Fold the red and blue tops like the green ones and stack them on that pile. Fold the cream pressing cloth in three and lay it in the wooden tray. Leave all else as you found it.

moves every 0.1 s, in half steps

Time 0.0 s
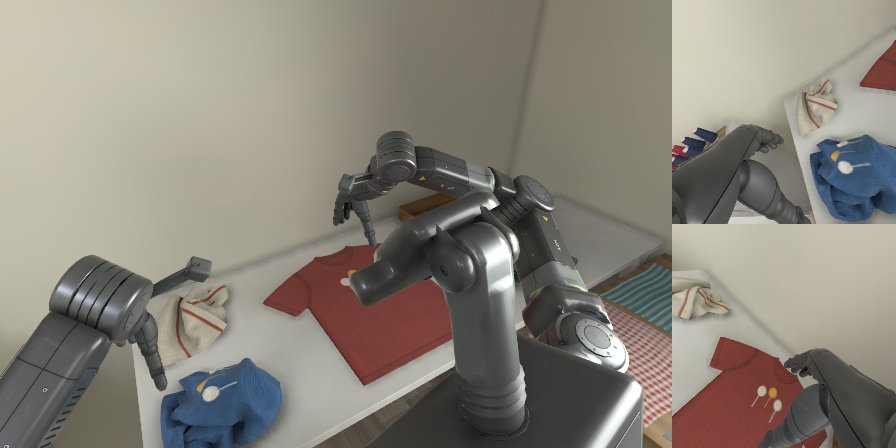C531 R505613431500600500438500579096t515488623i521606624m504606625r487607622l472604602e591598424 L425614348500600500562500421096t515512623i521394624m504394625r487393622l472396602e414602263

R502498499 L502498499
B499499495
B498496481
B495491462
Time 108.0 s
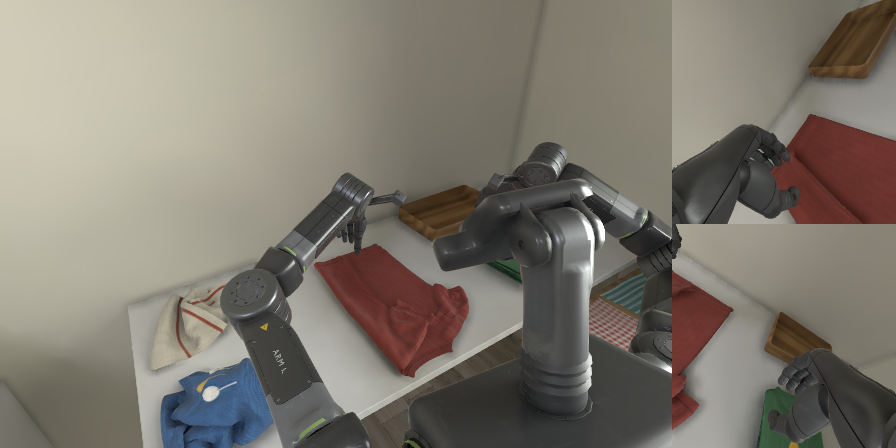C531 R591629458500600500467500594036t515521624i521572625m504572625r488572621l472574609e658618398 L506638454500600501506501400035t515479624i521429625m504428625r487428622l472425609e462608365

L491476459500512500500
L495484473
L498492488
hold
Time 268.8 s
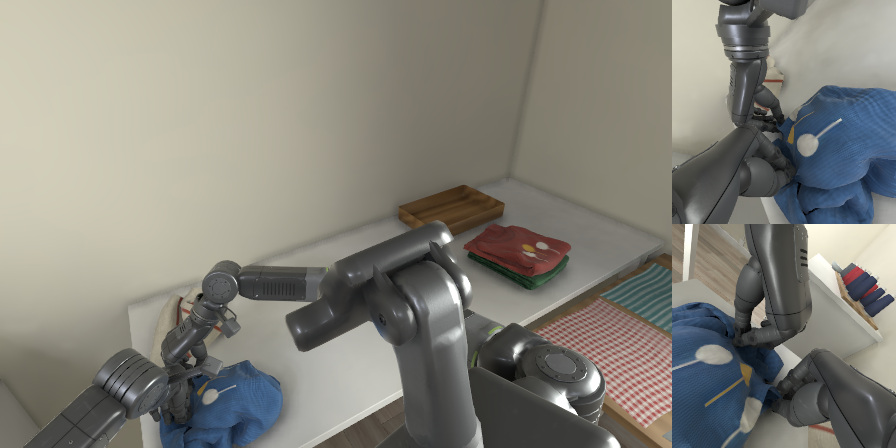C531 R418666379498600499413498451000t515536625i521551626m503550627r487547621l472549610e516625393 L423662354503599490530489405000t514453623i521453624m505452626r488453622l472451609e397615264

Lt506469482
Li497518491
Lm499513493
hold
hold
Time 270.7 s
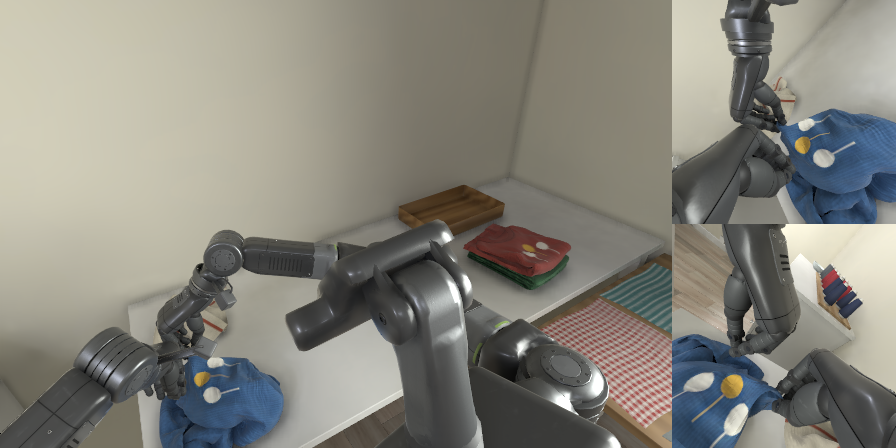C531 R420646380496600498408495462000t515536625i521551626m503550627r487547621l472549610e519616396 L424645355500600498527498404000t513454623i522449625m504449626r488449622l472448609e397609262

R519444506499518503500 L506448506507508501500t501499499i500501500m500501500
R520448507499518503500 L506450506508506502500t501499499m500501500
R520454507499516503500 L506454506505506502500i500502500
R518458508499514503500 L503460505505504502500t501500500m500500499
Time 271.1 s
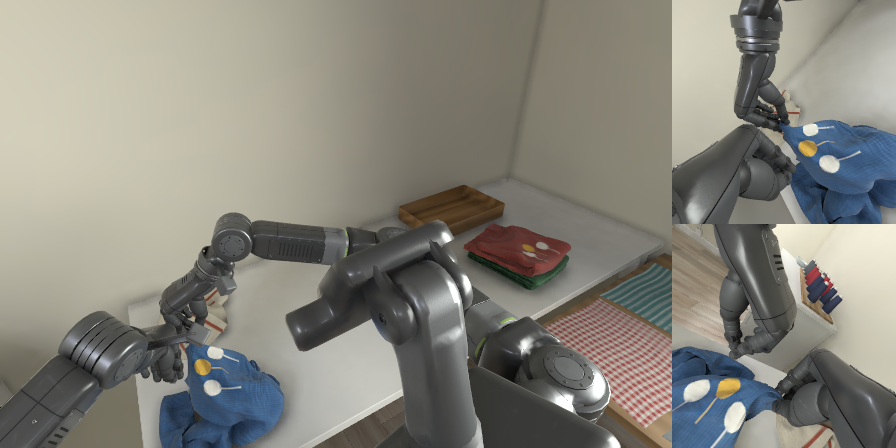C531 R424637381494600499404493473000t515536625i521551626m503550627r487547621l472549610e524610399 L425636357500600503522503403000t513455622i523450626m503450626r488449622l472447609e397607262

R518462508499512503500 L503462505504504503500i500501500
R515466508499510503500 L505466504503504501500t501500500m500499500
R515470506499508503500 L505470504503504501500t500500499
R511482503498506501500 L504480503
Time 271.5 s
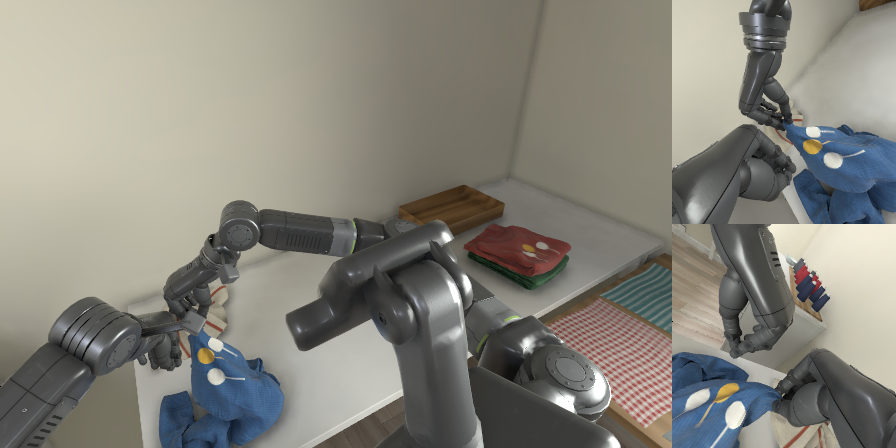C531 R426631383492600499402492480000t515536625i521551626m503550627r487547621l472549610e527607400 L425630358499600505520505402000t513455622i523449626m503449626r488449622l472447609e397605263

Li500501500
hold
Lt500499500
Lm500501500
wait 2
R506480499500506504500 L499496489500502500500t500499500
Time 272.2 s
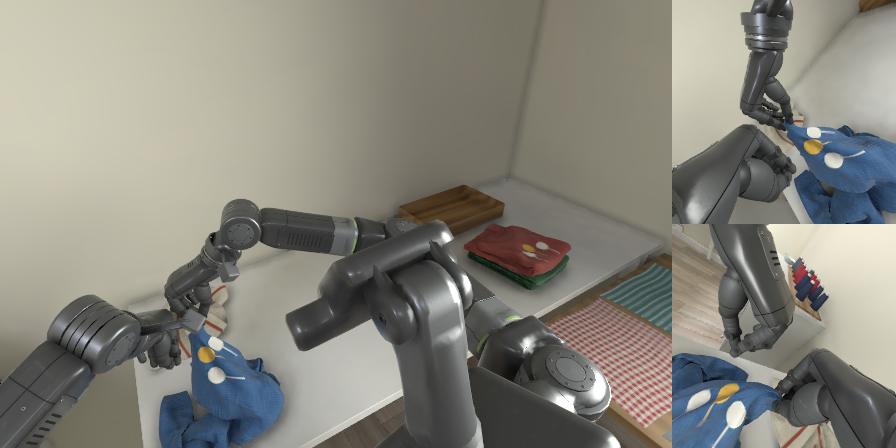C531 R426630383492600498402492481000t515536625i521551626m503550627r487547621l472549610e527607401 L425630358499600505520505402000t513456622i523450626m503449626r488449622l472447609e397605263

R511462499500510509500 L493492479503504501500t500505501i501495501m499496500r500495500l500495501
R515450499500514513500e526476511 L489490472503506501500t500515502i501486502m499488501r500489500l499489501e502500465
R517448498499514514500 L489488472503506501500t500521501i501481502m500486501r500486500l500485500
R518448499499514514500 L487488473502506499500t501517500i500486500m501485500
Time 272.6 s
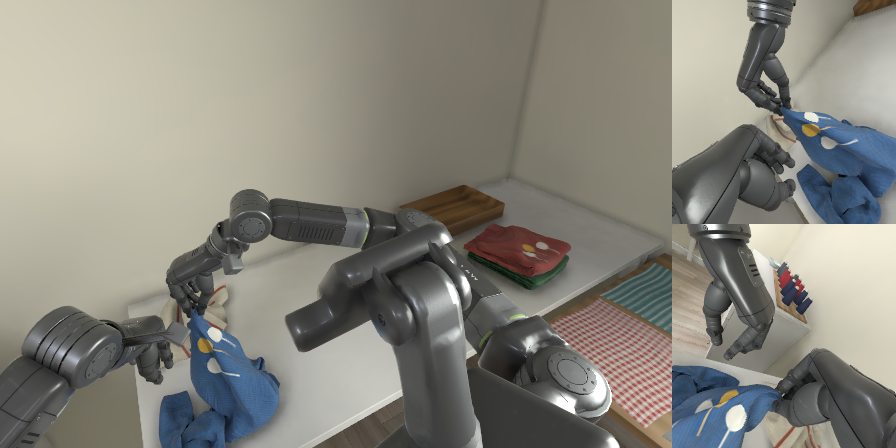C531 R428622382484599499402484489000t514536625i521551626m503550627r487547621l472549610e532603402 L422628353499600507516507402019t513471624i524437628m503437627r488437622l472435609e398605257

R517444502499516514500 L487488473502506499500t501509500i499493498r500491500l501492500
R517440502499518514500 L487488471501508502500i499494498m501495499l501495500
R517436502500518516500 L486488469501508502500i499495499r500496500
R519432501499520519500 L485486467503508501500i499497500l500498500
